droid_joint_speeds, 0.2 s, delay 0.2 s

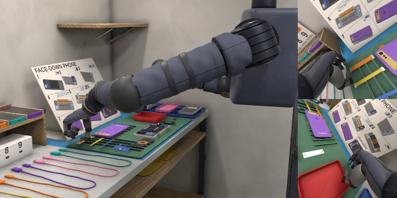R joints 20 42 -5 89 59 -71 -25, 567 -380 890, 3 1 -100, 89 46 3, 10, tips 17 29 107, 17 65 108, 6 43 74, -10 40 66, -21 39 60. L joints 67 21 -86 80 33 -60 64, 646 40 873, 7 -1 -100, -99 13 -7, 11, tips 17 -28 106, 17 -65 108, 6 -44 74, -10 -40 66, -21 -39 59. Torso joints 731. Base. Camera 54 1215 1291, 27 -94 -20, -96 -27 0

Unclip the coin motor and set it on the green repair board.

[-0.16, -0.13, 0.18, 0.24, -0.59, -0.07, 0.74, 0.90, 0.000, 0.000, 0.000, 0.000, 0.000, 0.000, 0.000, 0.000, 0.000, 0.000, 0.000, 0.000, 0.000, 0.000, 0.000, 0.00, 0.00, 0.00, 0.00, 0.00, 0.00, 0.00, 0.89, 0.000, 0.000, 0.000, 0.000, 0.000, 0.000, 0.000, 0.000, 0.000, 0.000, 0.000, 0.000, 0.000, 0.000, 0.000, -0.002, 0.000, 0.000, 0.00]
